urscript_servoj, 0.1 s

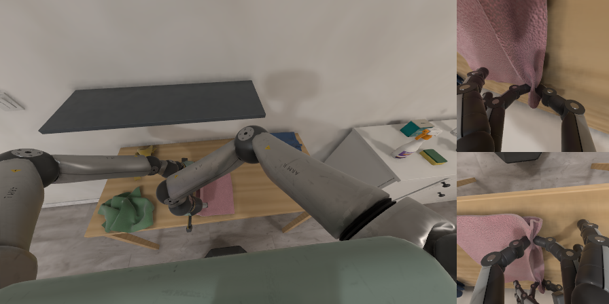R joints 75 -19 -120 83 -72 -24 105, 382 113 33, 26 -9 -96, 2 100 -9, 3, tips 0 -12 143, 23 77 145, 0 8 144, -23 78 145. L joints 75 37 -123 92 -11 -19 37, 596 119 32, 46 -37 -80, 18 93 -33, 5, tips 0 12 143, 23 -77 145, 0 -10 145, -23 -77 145. Torso joints 826. Base. Head -6 52. Camera 130 -5 766, 61 -7 -79, -10 -99 0
servoj([1.3151, -0.3249, -2.0996, 1.4432, -1.2539, -0.4222, 1.8393]) # right
rq_move(250) # right
set_thumb([0.000, -0.012, 0.143]) # right
set_index([0.023, 0.077, 0.145]) # right
set_middle([0.000, 0.008, 0.144]) # right
set_ring([-0.023, 0.078, 0.145]) # right
servoj([1.3118, 0.6500, -2.1409, 1.5984, -0.1913, -0.3309, 0.6433]) # left
rq_move(246) # left
set_thumb([0.000, 0.012, 0.143]) # left
set_index([0.023, -0.077, 0.145]) # left
set_middle([0.000, -0.010, 0.145]) # left
set_ring([-0.023, -0.077, 0.145]) # left
set_torso([0.826])
set_base([0.000, 0.000, 0.0000])
set_head([-0.1050, 0.9077])

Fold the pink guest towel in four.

servoj([1.3138, -0.3307, -2.0988, 1.4350, -1.2553, -0.4195, 1.8371]) # right
rq_move(255) # right
set_thumb([0.000, 0.005, 0.134]) # right
set_index([0.023, 0.080, 0.144]) # right
set_middle([0.000, -0.017, 0.129]) # right
set_ring([-0.023, 0.080, 0.144]) # right
servoj([1.3117, 0.6542, -2.1413, 1.5985, -0.1898, -0.3280, 0.6408]) # left
rq_move(255) # left
set_thumb([0.000, -0.005, 0.135]) # left
set_index([0.023, -0.080, 0.144]) # left
set_middle([0.000, 0.018, 0.128]) # left
set_ring([-0.023, -0.080, 0.144]) # left
set_head([-0.1034, 0.9059])
